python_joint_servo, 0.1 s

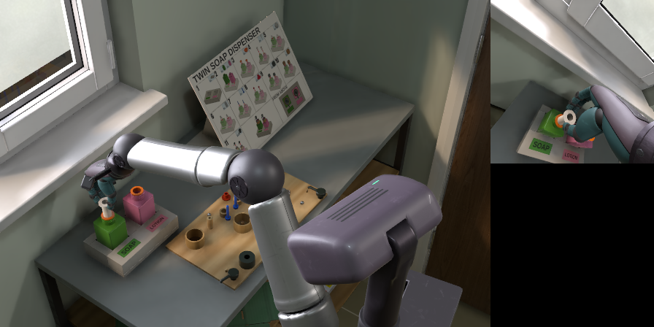R joints 30 37 17 74 -14 34 6, 680 -187 177, 0 1 -100, 96 -27 0, 24, tips 15 26 124, 24 64 125, 6 65 125, -10 42 56, -22 42 51. Torso joints 606. Base. Camera -155 716 1354, 34 -66 -67, -89 -45 -1
arm.servo_j([0.521, 0.642, 0.304, 1.296, -0.239, 0.587, 0.097])
arm.gripper.move(0.024)
arm.move_thumb(0.015, 0.026, 0.124)
arm.move_index(0.024, 0.064, 0.125)
arm.move_middle(0.006, 0.065, 0.125)
arm.move_ring(-0.010, 0.042, 0.056)
arm.move_little(-0.022, 0.042, 0.051)
torso.move(0.606)
base.move(0.000, 0.000, 0.000)

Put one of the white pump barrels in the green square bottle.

arm.servo_j([0.511, 0.673, 0.285, 1.334, -0.250, 0.517, 0.109])
arm.gripper.move(0.009)
arm.move_thumb(0.016, 0.037, 0.122)
arm.move_index(0.023, 0.060, 0.125)
arm.move_middle(0.006, 0.059, 0.123)
arm.move_little(-0.021, 0.042, 0.051)
